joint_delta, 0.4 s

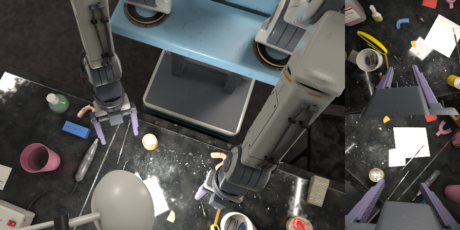R joints -3 19 145 -41 -9 4, 627 -140 136, 38 13 -91, 61 -77 15, 80. L joints -5 23 122 9 17 -8, 706 139 165, 29 -7 -95, -8 -100 5, 41. Torso joints 694. Camera 713 50 877, -25 -9 -96, -34 94 0

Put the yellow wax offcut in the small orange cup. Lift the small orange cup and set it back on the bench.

R602617500279293473500 L452623466566345464500
